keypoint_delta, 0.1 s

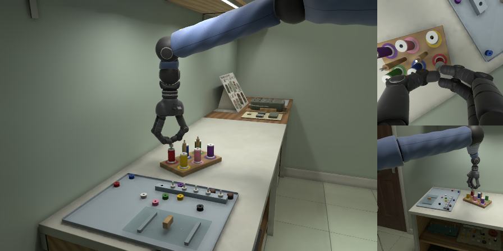R -75 347 1044, -2 100 -1, -90 -2 -43, 0, tips 0 -11 158, 15 9 160, -15 7 159. Base. Camera 450, 0 26 97, 100 1 0

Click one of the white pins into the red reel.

R501505500498500499498499499t500503498i500496498m500500500
